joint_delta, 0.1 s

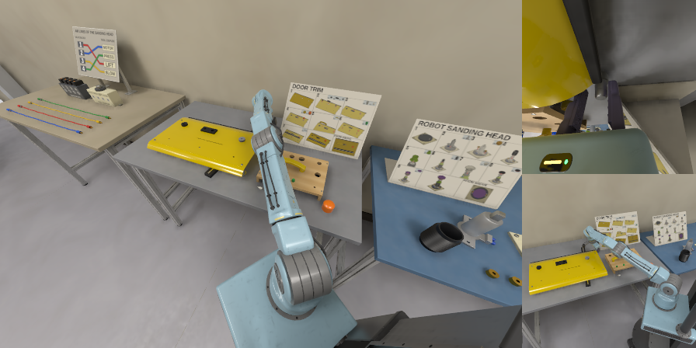R joints 16 73 -35 26 -17 108 68, 692 -316 34, -18 -21 -96, 75 -67 0, 32. Torso joints 428. Head -30 47. Camera 9 145 595, 59 -34 -73, -50 -87 0

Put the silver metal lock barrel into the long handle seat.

R491488503536509471510500
